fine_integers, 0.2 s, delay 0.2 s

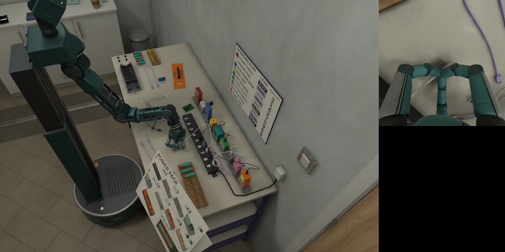R 463 -260 10, -17 -3 -98, -61 79 8, 0, tips 0 -9 135, 5 3 133, -8 5 136. Base. Camera 221 -1145 1298, 22 60 -77, 94 -34 1
46304,-25964,958,9732,-28061,-446,0,0,-873,13548,539,311,13322,-794,458,13584,0,0,0

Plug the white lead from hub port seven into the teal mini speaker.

46387,-26006,4394,9731,-28059,-453,0,0,226,12731,-649,-382,12392,807,-442,12214,-2,0,-4
